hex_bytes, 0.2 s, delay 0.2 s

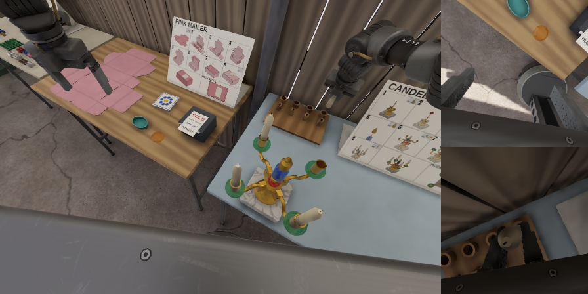R 473 502 576, 29 90 32, 75 0 -66, 20. L -366 319 402, 0 100 0, 99 0 -12, 110. Base. Camera 634, 0 84 54, 100 0 0

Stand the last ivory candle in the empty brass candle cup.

8068017F1800800800FFF800800800800800800000800800800
